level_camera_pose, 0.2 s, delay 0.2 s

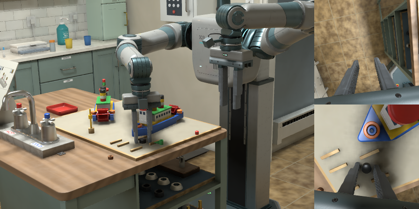R -68 585 1628, 0 100 0, 98 0 18, 36. L 209 401 1411, 0 100 0, -65 0 76, 40. Base. Camera 611, -1 27 96, 100 3 0
R483646657500600500598500518036 L552600603500600500435500576040 B500500500

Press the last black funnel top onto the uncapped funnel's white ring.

R483646657500600500598500518000
